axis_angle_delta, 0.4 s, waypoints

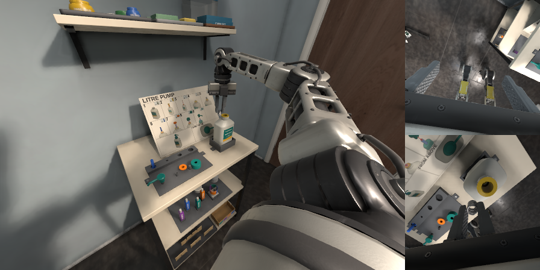R 417 -557 223, 0 1 -100, -69 -72 -1, 18. L 477 139 333, 0 0 -100, 0 -100 0, 110. Base. Head -49 34. Camera 98 -67 469, 55 -63 -55, -76 -66 0

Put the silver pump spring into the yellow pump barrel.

right position: -0.7 -3.8 0.2; rotation: -0.99 0.14 0.03 0.5; gripper: 1.5
left position: 0.0 0.0 0.0
base: 0.0 0.0 0.0
head: 0.1 0.0
